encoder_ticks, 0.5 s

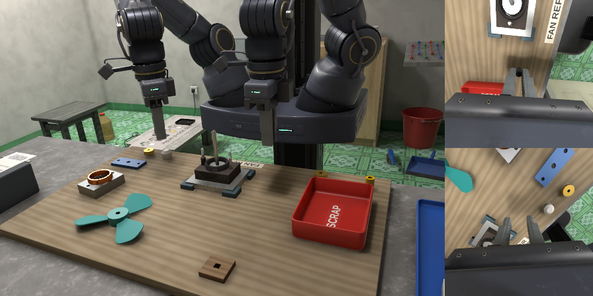R joints 15 37 39 102 -47 65 -85, 454 -139 119, 0 0 -100, -74 -67 0, 28. L joints -53 41 -49 105 13 51 93, 436 108 121, 0 0 -100, -100 -1 0, 10. Torso joints 541. Base. Camera 1042 335 386, -80 -44 -40, -44 89 -9
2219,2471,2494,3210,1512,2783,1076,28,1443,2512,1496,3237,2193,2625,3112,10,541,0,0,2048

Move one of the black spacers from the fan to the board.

2000,2539,2395,3126,1567,2785,1630,22,1589,2414,1439,3374,2144,2508,2916,0,540,0,0,2048
